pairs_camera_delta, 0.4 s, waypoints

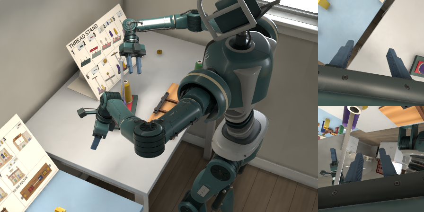R -105 -153 1898, 13 96 -24, 83 3 56, 32. L -234 121 1611, -35 66 66, 4 -69 72, 67. Base. Camera 1404, 1 -72 -69

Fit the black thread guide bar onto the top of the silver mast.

R: position x=+28 y=+18 z=+21 rotation rx=+4.8 ry=-25.8 rz=-0.8 | L: position x=+0 y=+0 z=+0 | base forward=+0 left=+0 turn_left=+0.0
